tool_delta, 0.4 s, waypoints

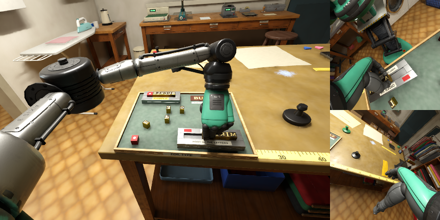R 528 57 41, 0 100 0, 43 0 90, 96, tips 15 -12 123, 21 106 124, 4 106 125, -13 107 122, -28 104 102. L 96 345 317, 2 98 22, 12 -22 97, 7, tips 15 -31 124, 15 -62 126, 7 -45 63, -10 -42 56, -22 -42 51. Base. Head 26 31. Camera 400, -4 62 78, 100 7 0

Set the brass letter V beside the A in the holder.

R500500500 L499503503518500500493t501484495i503517495m500500500r500499500l500500500 B500500500
